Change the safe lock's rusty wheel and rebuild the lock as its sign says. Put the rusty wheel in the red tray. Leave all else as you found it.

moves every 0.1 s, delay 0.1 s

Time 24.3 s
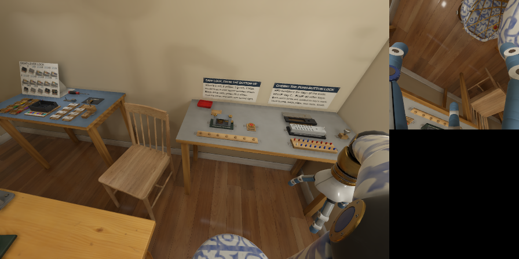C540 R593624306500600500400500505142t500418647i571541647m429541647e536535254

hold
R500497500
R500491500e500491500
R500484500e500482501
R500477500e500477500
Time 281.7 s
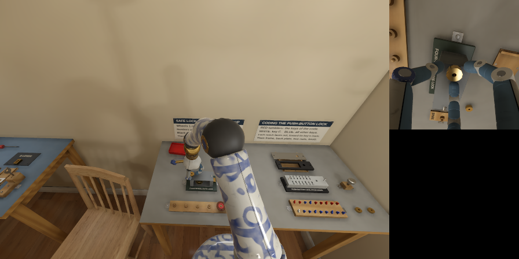C540 R497680374499600501525499597036t500474647i522513646m478513647e515562315

R500499500500441500500
R500499500500441500500
R500500500500443500500
R500500500500442500500
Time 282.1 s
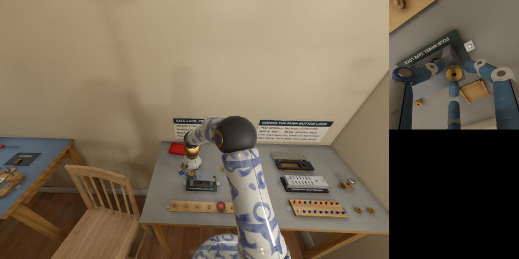C540 R497680374499600500443499582036t500474647i522513646m478513647e523563318

R500500500500442500500
R500500500500442500500
R500499500500442500500
R500500500500442500500
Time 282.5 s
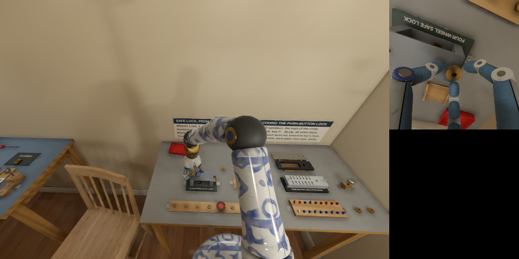C540 R497680374500600499400500510036t500474647i522513646m478513647e530565321

R500500500500443500500
R500500500500442501500
R500500500501442501500
R500499500501441500500
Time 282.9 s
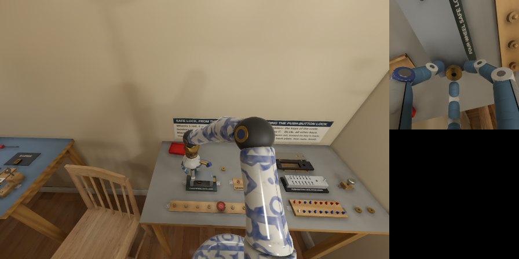C540 R497680374500600498427499432036t500474647i522513646m478513647e537568324

R500500499501441500500
R500500500500442500500
R501500500500441500500
R500499500501443500500
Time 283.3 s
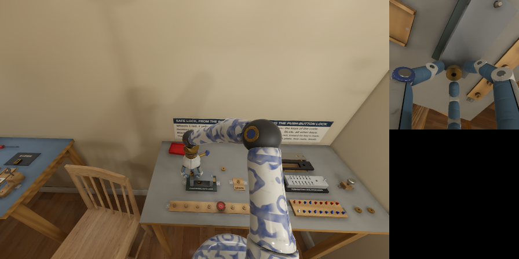C540 R497680374502600499505499400036t500474647i522513646m478513647e543571327

R500500499501452500500
R500501499500464500500
R500501500500479500500
hold
